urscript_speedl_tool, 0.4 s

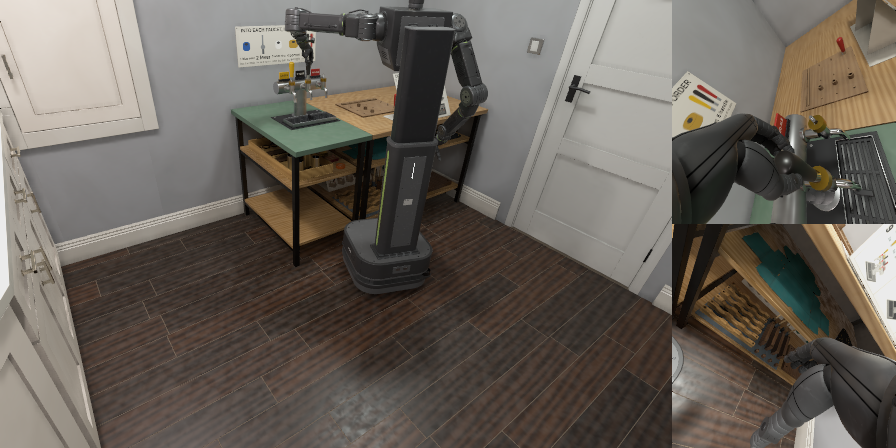R 600 855 2060, 20 98 -2, -39 10 91, 81, tips 13 -10 103, 18 89 104, 3 90 105, -10 90 102, -24 88 86. L -131 434 2275, -1 100 -2, -36 -2 -93, 21, tips 14 -21 104, 21 -55 105, 5 -55 105, -8 -34 51, -17 -33 46. Base. Camera 1515, 3 55 84, 100 -5 0

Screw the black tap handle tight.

speedl(in_tool([0.000, 0.001, 0.000, 0.00, 0.00, 0.00]), a=5) # right
rq_move(0) # right
set_thumb([0.000, 0.000, 0.000]) # right
set_index([0.000, 0.000, 0.000]) # right
set_middle([0.000, 0.000, 0.000]) # right
set_ring([0.000, 0.000, 0.000]) # right
set_little([0.000, 0.000, 0.000]) # right
speedl(in_tool([0.001, -0.003, -0.002, 0.02, 0.00, 0.90]), a=5) # left
rq_move(233) # left
set_thumb([0.000, 0.000, 0.000]) # left
set_index([0.000, 0.000, 0.000]) # left
set_middle([0.001, 0.001, 0.002]) # left
set_ring([0.000, -0.002, -0.005]) # left
set_little([-0.001, -0.003, -0.005]) # left
set_base([0.000, 0.000, 0.000])
